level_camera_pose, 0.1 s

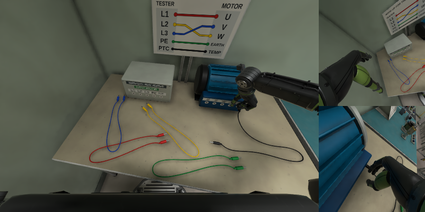R 418 492 394, -16 98 12, 98 17 -9, 21, tips 15 29 124, 24 65 125, 6 65 125, -10 41 66, -22 40 59. L -274 -41 231, 0 100 0, 0 0 -100, 96, tips 15 12 123, 21 -106 124, 4 -106 125, -13 -107 122, -28 -104 102. Base. Head 0 52. Camera 587, 0 78 62, 100 0 0
R604623348484598512598517491021t500500500i500500500m500500500r500500500l500500500 L431490308500600500500500400096t500500500i500500500m500500500r500500500l500500500 B500500500 E500500

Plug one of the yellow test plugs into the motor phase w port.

R591623350485598510599515499021t500499500
